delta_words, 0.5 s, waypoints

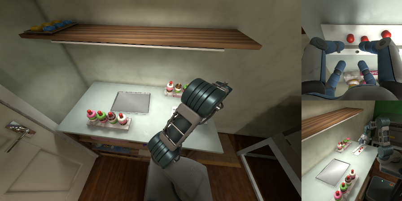R 360 616 438, 5 97 22, -53 -16 83, 51, tips 0 -35 157, 35 0 157, 0 35 158, -35 0 157. Base. Camera 709, 0 75 66, 100 0 0

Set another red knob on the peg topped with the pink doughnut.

R right 4 down 12 near 4 tipaway 0 close 7t500505500i496500500m500495500r505500500 B500500500
